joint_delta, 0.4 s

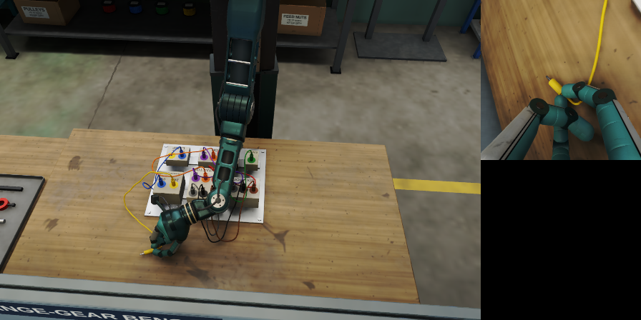R joints 17 17 44 -99 -54 -61, 475 -292 855, 21 -61 -76, -24 72 -65, 16, tips 0 29 104, 9 5 150, -9 5 150. Torso joints 825. Base. Camera 988 -69 1866, -63 3 -77, 5 100 0

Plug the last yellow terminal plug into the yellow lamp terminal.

R501462626564510391485t500500501i494497497m506497497 B500500500
